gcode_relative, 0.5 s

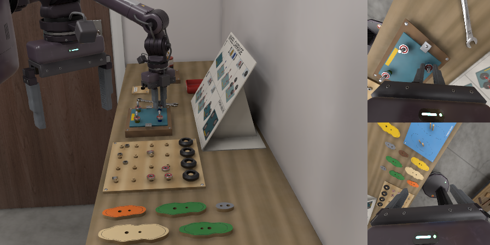R 373 -260 312, 0 0 -100, -74 -68 0, 110. L 433 469 46, 0 0 -100, 76 65 0, 21. Base. Camera 589 -914 571, -5 92 -39, 100 4 -2

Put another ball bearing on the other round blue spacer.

T1 G91 G1 X0.0 Y-0.4 Z-0.1
T2 G91 G1 X-0.1 Y0.2 Z-0.5 A-0.1 B0.0 C0.0 S36.1
